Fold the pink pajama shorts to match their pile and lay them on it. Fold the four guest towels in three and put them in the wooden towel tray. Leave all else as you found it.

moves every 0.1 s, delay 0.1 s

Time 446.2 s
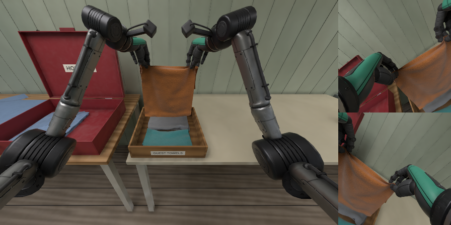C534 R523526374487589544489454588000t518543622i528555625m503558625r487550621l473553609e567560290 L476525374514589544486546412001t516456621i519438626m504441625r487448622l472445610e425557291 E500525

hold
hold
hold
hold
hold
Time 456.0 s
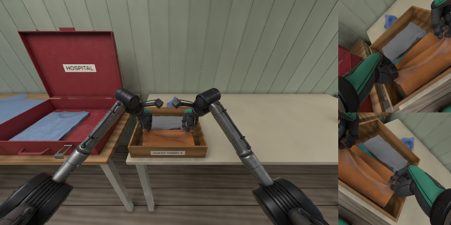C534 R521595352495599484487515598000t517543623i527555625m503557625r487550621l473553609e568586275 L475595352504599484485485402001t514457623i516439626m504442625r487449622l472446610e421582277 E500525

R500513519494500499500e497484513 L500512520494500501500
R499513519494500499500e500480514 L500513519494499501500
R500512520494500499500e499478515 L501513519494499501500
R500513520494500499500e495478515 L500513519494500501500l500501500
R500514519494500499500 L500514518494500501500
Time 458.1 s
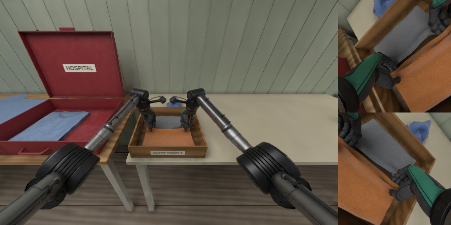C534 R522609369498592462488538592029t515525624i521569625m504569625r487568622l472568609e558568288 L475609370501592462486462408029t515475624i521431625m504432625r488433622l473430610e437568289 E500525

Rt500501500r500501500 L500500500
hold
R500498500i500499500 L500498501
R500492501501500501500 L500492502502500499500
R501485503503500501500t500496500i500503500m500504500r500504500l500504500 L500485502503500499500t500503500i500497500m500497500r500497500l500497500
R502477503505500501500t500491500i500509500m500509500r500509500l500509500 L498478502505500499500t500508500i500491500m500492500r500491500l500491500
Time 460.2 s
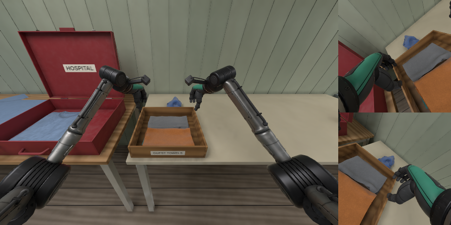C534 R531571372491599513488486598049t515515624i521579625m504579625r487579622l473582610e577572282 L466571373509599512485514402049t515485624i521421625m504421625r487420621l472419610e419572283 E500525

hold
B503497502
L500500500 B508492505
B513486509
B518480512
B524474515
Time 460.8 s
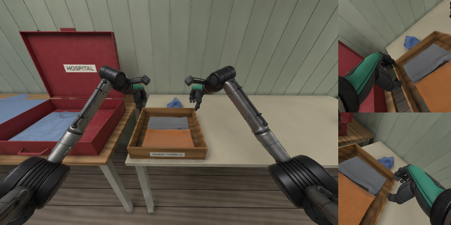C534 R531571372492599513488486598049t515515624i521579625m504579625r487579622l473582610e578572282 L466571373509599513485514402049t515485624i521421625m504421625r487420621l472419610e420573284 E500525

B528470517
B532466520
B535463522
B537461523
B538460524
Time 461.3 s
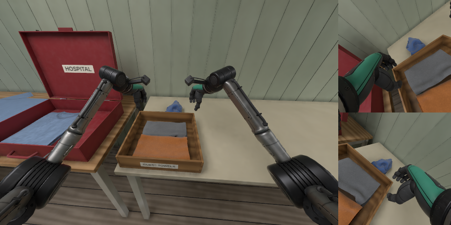C534 R531571372491599513488486598049t515515624i521579625m504579625r487579622l473582610e578572282 L466571373509599513485514402049t515485624i521421625m504421625r487420621l472419610e419573283 E500525

B539460524
B538460524
B536462523
B533464521
B530468519
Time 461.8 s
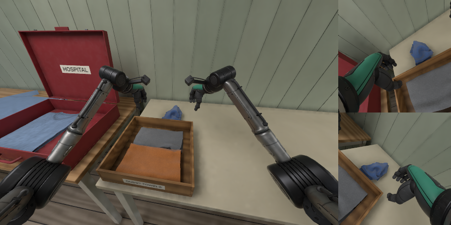C534 R531572372491599513488486598049t515515624i521579625m504579625r487579622l473582610e577572282 L465571373509599512485513402049t515485624i521421625m504421625r487420621l472419610e419572283 E500525

B526472517
B522477514
B517482510
B511488507
B505494503
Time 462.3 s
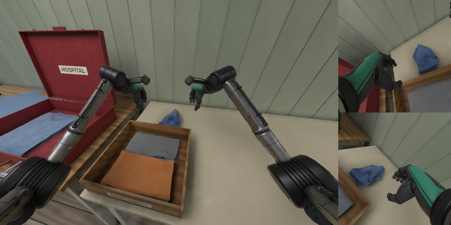C534 R531572372491599513488486598049t515515624i521579625m504579625r487579622l473582610e577572281 L465572373509599512485513402049t515485624i521421625m504421625r487420621l472419610e419572283 E500525

hold
hold
hold
hold
hold
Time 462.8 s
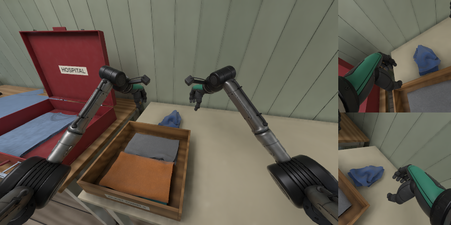C534 R531571372491599513488486598049t515515624i521579625m504579625r487579622l473582610e578572282 L466571373509599512485514402049t515485624i521421625m504421625r487420621l472419610e419572283 E500525

hold
hold
hold
R501500499 L501500500 B500500501
R504500499500501500500 L504500501500501500500 B500499503
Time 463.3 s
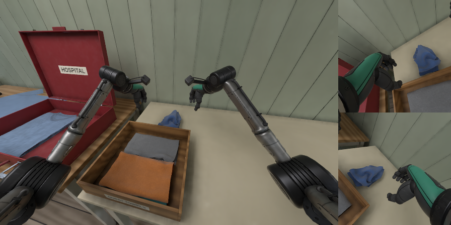C534 R531571372491599513488486598049t515515624i521579625m504579625r487579622l473582610e577572282 L466571373509599512485514402049t515485624i521421625m504421625r487420621l472419610e419572283 E500525

R507500499 L507500501 B500499506
R509499498500502500500 L509499501500502500500 B500499508
R511499497500502500500 L511499502500502500500 B500499510
R513500496500503500500 L513499503500503500500 B500498513
R515500495500503500500 L516499503500503500500 B501498515
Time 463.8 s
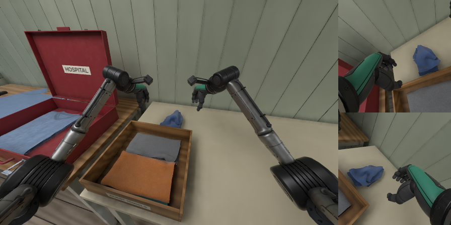C534 R534571371492599513490486599049t515515624i521579625m504579625r487579622l473582610e579572281 L469571374509599512483513402049t515485624i521421625m504421625r487420621l472419610e421572284 E500525

R517500495500503500500 L518500502500503500500 B501498517
R519500495500504500500 L519500503500504500500 B500498519
R520500493500504500500 L521500503500504500500 B500497521
R522499491500504500500 L522498502501504500500 B500497522
R523499491500505500500 L524499502501505500500 B501497523
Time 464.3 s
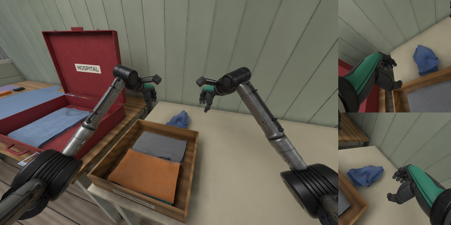C534 R544572369492599514497486599049t515515624i521579625m504579625r487579622l473582610e585574277 L479571375510599511477513404049t515485624i521421625m504421625r487420621l472419610e427570287 E500525

R523500492499505500500 L525500502500505500500 B501497523
R523500492499505500500 L525500502500505500500 B501496524
R523501491499505500500 L525500501500505500500 B500497524
R523499489500505500500 L525499500500505499500 B500497524
R522499488500504500500 L525499499500505499500 B500497524
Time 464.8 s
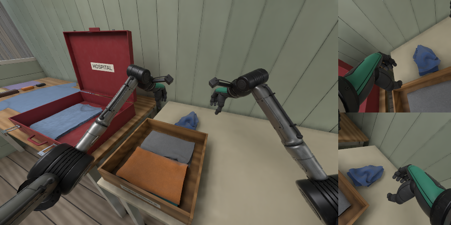C534 R556572364494599514506486599049t515515624i521579625m504579625r487579622l473582610e591575272 L492572376510599510468513406049t515485624i521421625m504421625r487420621l472419610e434568289 E500525

R521499489500504500500 L523500500500504500500 B500496524
R521500490500505500500 L523500500501504500500 B500497522
R520500490500505500500 L522499499501504500500 B501497521
R518500490500504499500 L520499498500504500500 B501498520
R516500491500503499500 L518500499500504500500 B500498518
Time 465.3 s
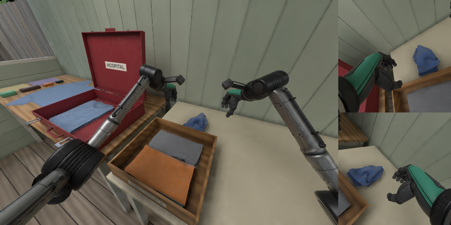C534 R567572358494599515514486598049t515515624i521579625m504579625r487579622l473582610e597577265 L504571376511599510461514409049t515485624i521421625m504421625r487420621l472419610e441566291 E500525

R514500492499503500500 L516500499500503500500 B500498516
R512499492499503500500 L514499498500503500500 B500498514
R510499494500502500500 L512499499 B500498512
R507500495500502500500 L509500499500502499500 B500499509
R505500496 L506499499 B501499507
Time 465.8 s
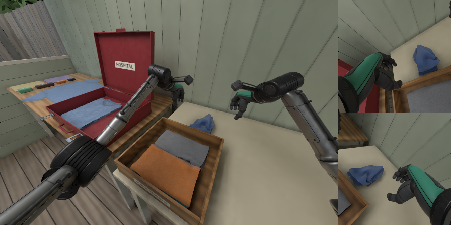C534 R574571354496599515519486597049t515515624i521579625m504579625r487579622l473582610e601577261 L512572375512599509455513411049t515485624i521421625m504421625r487420621l472419610e446563291 E500525

R503500498 L503500499
hold
hold
R500499499
hold
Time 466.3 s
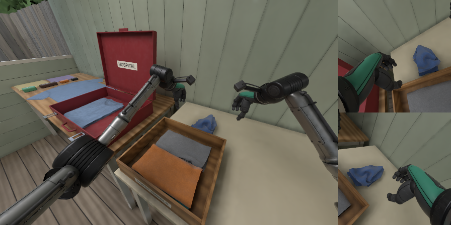C534 R576572353496599515520486597049t515515624i521579625m504579625r487579622l473582610e602577260 L514571375513599509455513412049t515485624i521421625m504421625r487420621l472419610e447563291 E500525

L500500500
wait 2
R500500500t500501500i500499500r500499500l500501500
R499504504502498500500t500505500i500495500m500495500r500495500l500497500
R499509510505495500500
R499515516508492500500t500504500i500495500m500495500r500495500l500497500
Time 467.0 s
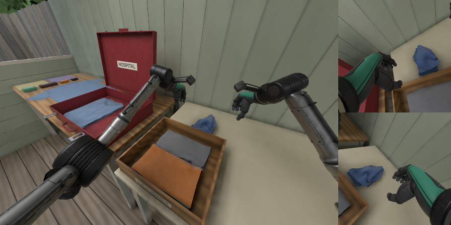C534 R575572354496599516519485597047t515516624i521578625m504578625r487578622l472581610e602577260 L514571375513599509455514412049t515485624i521421625m504421625r487420621l472419610e447563291 E500525

R499519520510490500500t500502500i500498500m500499500l500495500
R498520521511489500500t501514498i500493499m500497500
R498520522511489500500t500499500i500499500m501500500l500498500
R498520522511488500500t500510498i500494499m500496499l500499500
R499521522511488500500t499495501i500502500m500500501
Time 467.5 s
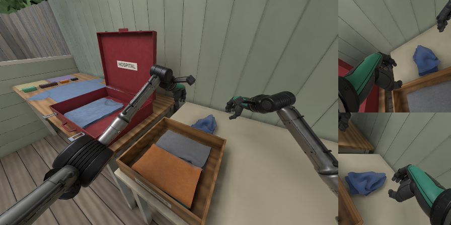C534 R575581365492595531502470595030t516526623i521570625m504572625r487573622l472575610e601582255 L514571375513599509455514412049t515485624i521421625m504421625r487420621l472419610e447563291 E500525

R499521522511489500500m500500501
R498521522511489500500
R497521522511489500500
R498521522511489500500
R498520522512489500500
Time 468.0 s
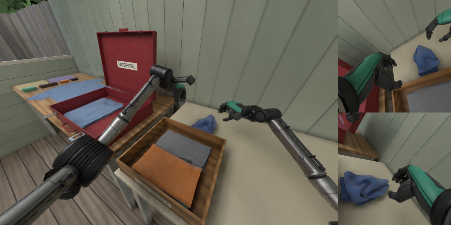C534 R574592377484588545482453586035t515522624i521572625m504572626r487573622l472575610e598585255 L514571375513599509455514412049t515485624i521421625m504421625r487420621l472419610e447563291 E500525

R499519522511489500500
R500516518509491500500
R500511512506494500500
R500505506504497500500
R499501502
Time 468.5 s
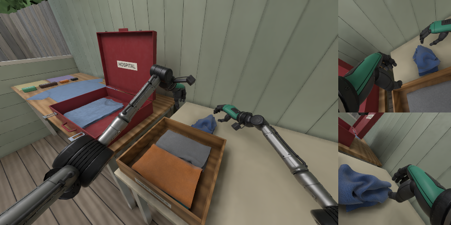C534 R573601387476580555469440573035t515522624i521572625m504572626r487573622l472575610e594585260 L514571375513599509455514412049t515485624i521421625m504421625r487420621l472419610e447563291 E500525

hold
hold
R499502501
R498505503
R497507505
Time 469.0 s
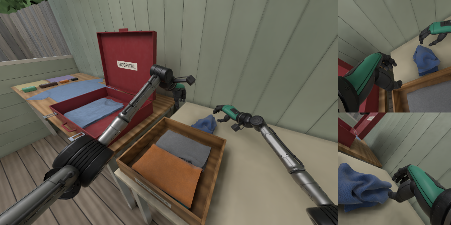C534 R573602388475579557468438572035t515522624i521572625m504572626r487573622l472575610e593585261 L514571375513599509455514412049t515485624i521421625m504421625r487420621l472419610e447563291 E500525

R496508507
R496508508
R495508509499501500500
R496506509
R495505509500500500500
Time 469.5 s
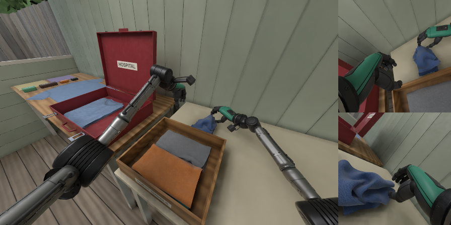C534 R571606391475579556468439572035t515522624i521572625m504572626r487573622l472575610e589585265 L514571375513599509455514412049t515485624i521421625m504421625r487420621l472419610e447563291 E500525

R495504510
R494502511
R496501509
R497501506
hold
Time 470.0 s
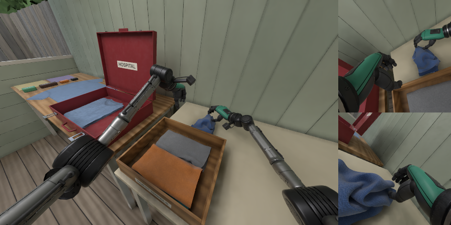C534 R568608397475579556468439572035t515522624i521572625m504572626r487573622l472575610e584583270 L514571375513599509455514412049t515485624i521421625m504421625r487420621l472419610e447563291 E500525

hold
hold
Rt500505500i500497500m500494499r500495500l500496500
hold
Rt500505500i500497501m500494500r500495500l500496500
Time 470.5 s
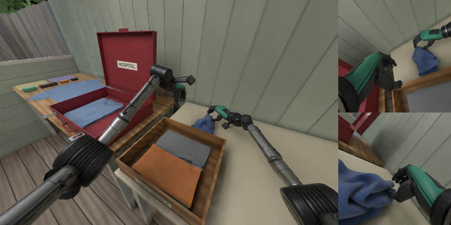C534 R568608397475579556468439572031t515524624i521570625m504569625r487570622l472572610e583583271 L514571375513599509455514412049t515485624i521421625m504421625r487420621l472419610e447563291 E500525

Rt500504500i500497500m500495500r500495500l500495500
Rt500504500i500496500m500495500r500495500l500495500
Rt500504500i500495500m500495500r500495500l500494500
Rt500504500i500496500m500495500r500495500l500494500
Rt500504500i500495500m500495500r500495500l500494500
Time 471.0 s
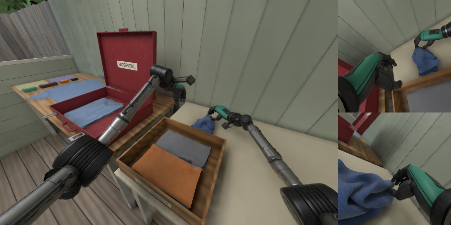C534 R568608397475579556468439572018t515530624i521564625m504561625r487563622l472565610e583583271 L514571375513599509455514412049t515485624i521421625m504421625r487420621l472419610e447563291 E500525

Rt500504500i500495500m500495500r500495500l500494500
Rt500504500i500495500m500495500r500495500l500494500
Rt500504500i500495500m500495500r500494500l501494500
Rt500505500i500495500m500495500r500494500l501494500
Rt500505500i500495500m500495500r500494500l500494499
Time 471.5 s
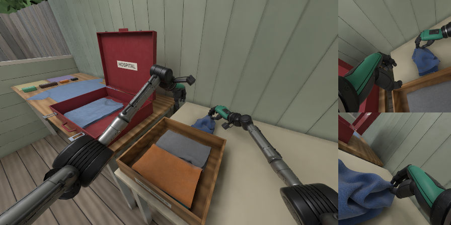C534 R568608397475579556468439572004t515536625i521557626m504553625r487554622l472555610e583583271 L514571375513599509455514412049t515485624i521421625m504421625r487420621l472419610e447563291 E500525

Rt500505500i500494500m500495500r500494500l500495499
Rt500506500i500493500m500495500
Rt500507499i500492498
Rt500507499
Rt501510497i499495498m500497498
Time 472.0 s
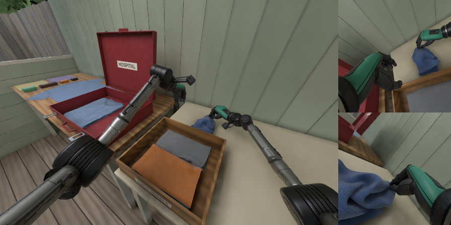C534 R568608397475579556468439572000t515540625i521549625m504548626r487547622l472549609e583583271 L514571375513599509455514412049t515485624i521421625m504421625r487420621l472419610e447563291 E500525

Rt503524490i498488495m500493496
Rt505537481i497481491m501490494
Rt507540477i498479489m502489493
hold
hold
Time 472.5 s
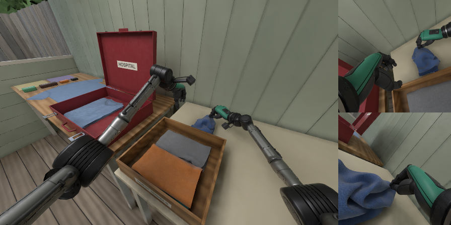C534 R568608397475579556468439572000t513546623i521548625m503547626r487547622l472549609e583583271 L514571375513599509455514412049t515485624i521421625m504421625r487420621l472419610e447563291 E500525

Rt508534479i497479489
hold
hold
hold
Rt507533480
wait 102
R499496500498501499500
R499493500496502498500
R500489500494502498500
R499487500492502497500
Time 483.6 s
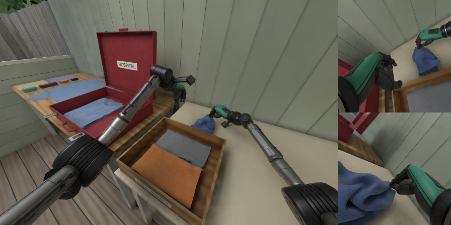C534 R568607397477581554469441574000t513548623i522548625m502547626r487547622l472549609e584582271 L514571375513599509455514412049t515485624i521421625m504421625r487420621l472419610e447563291 E500525

R499485500491503496500
R500486500491503496500
R500489500493503497500
R500492500496502498500t502495502i499502501m502503500r500504500l500503500
R499496500498501499500t502494501i500503501m501503500l500504500
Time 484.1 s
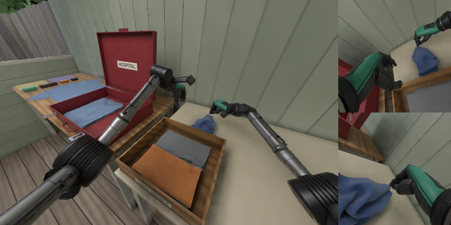C534 R568601397484589543470454584000t513548622i522548625m502547626r487547622l472549609e587576274 L514571375513599509455514412049t515485624i521421625m504421625r487420621l472419610e447563291 E500525

Rt501495501r500503500
Rt501503498i500497499m500500499
Rt500502499i500497499
Rt500501499i500498499
Rt500501499
Rm500501500
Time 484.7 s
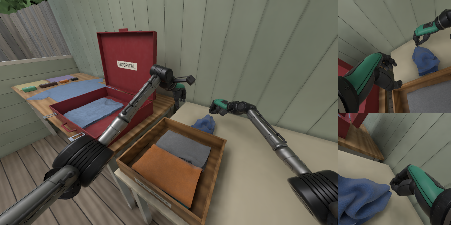C534 R568600397485590541470456585000t514545623i522551626m503550625r487551622l472553609e587575274 L514571375513599509455514412049t515485624i521421625m504421625r487420621l472419610e447563291 E500525

R500500500499500499500t500493501i501505501m499508501r500507501l499507502
Rt500479502i501518502m499519502r500518501l498517502
R499500501499500498500t500470501i501528501m498526501r500522500l499523501
R498500502498500497500t500476500i499520500m501519500r500521499l500519499
R498500502498500496500i498512498m501512499l502512499
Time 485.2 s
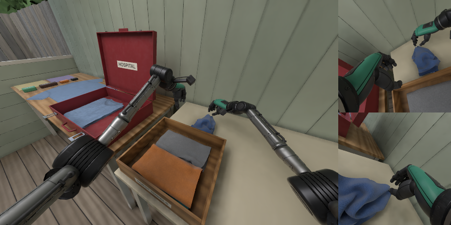C534 R568601397487591540469458585026t514527624i524568628m502568627r487567623l470569611e587575275 L514571375513599509455514412049t515485624i521421625m504421625r487420621l472419610e447563291 E500525

R498501501498500496500t501495500l502506499
R498501501497500496500t501499500
R498500502497500496500t501501501m501500500
R497500502498500496500
R498502501498500497500
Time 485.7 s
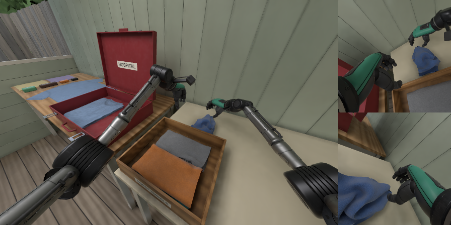C534 R567601398493593536466464587051t514514624i522580626m503580626r487579622l473581610e585572278 L514571375513599509455514412049t515485624i521421625m504421625r487420621l472419610e447563291 E500525

R498500502498500497500
R498500502498499496500
R498501501498499496500
R498501501498500497500
R498500502498500497500
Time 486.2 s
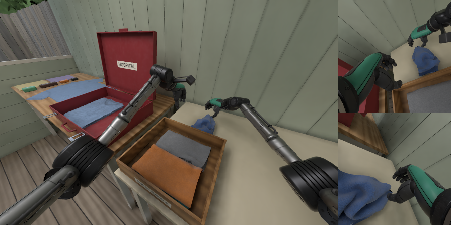C534 R566602399499595532463470588050t515515625i522580626m504579626r487579622l473582609e583570280 L514571375513599509455514412049t515485624i521421625m504421625r487420621l472419610e447563291 E500525

hold
R499503500
R499506500
R499510501
R499512502
